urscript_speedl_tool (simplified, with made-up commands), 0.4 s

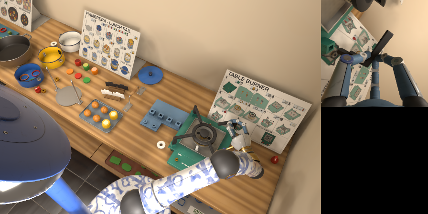R 352 1056 664, -22 4 97, -2 -100 4, 8, tips 0 -18 146, 4 7 143, -7 7 143. Base. Camera 2079, 1 81 58, 100 -1 0

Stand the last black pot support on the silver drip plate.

speedl(in_tool([0.004, -0.024, -0.007, -0.01, -0.04, -0.06]), a=5)
rq_move(241)
set_thumb([0.000, 0.000, 0.000])
set_index([0.000, 0.000, 0.000])
set_middle([0.000, 0.000, 0.000])
set_base([0.000, 0.000, 0.000])
